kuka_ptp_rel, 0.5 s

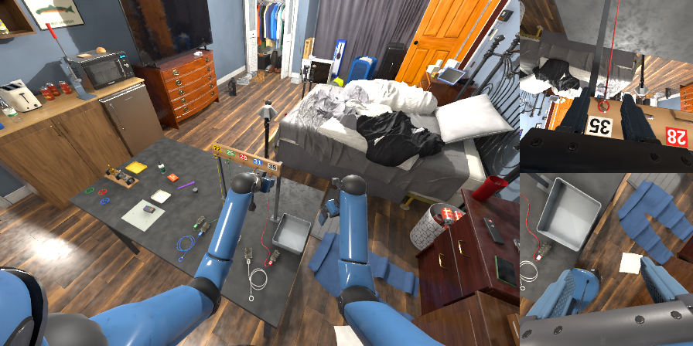R joints 1 24 94 0 -110 156, 592 -226 292, 14 0 -99, 38 -92 5, 94. L joints -13 21 101 5 -72 -6, 681 53 379, 73 -26 -64, 34 94 0, 44. Torso joints 845. Base. Camera 111 10 975, 71 9 -69, 12 -99 0

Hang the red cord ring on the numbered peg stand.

R: PTP_REL {A1 0.00, A2 -0.10, A3 0.25, A4 0.00, A5 -0.10, A6 0.00}
L: PTP_REL {A1 -0.42, A2 4.12, A3 -6.49, A4 -0.27, A5 2.44, A6 0.14}
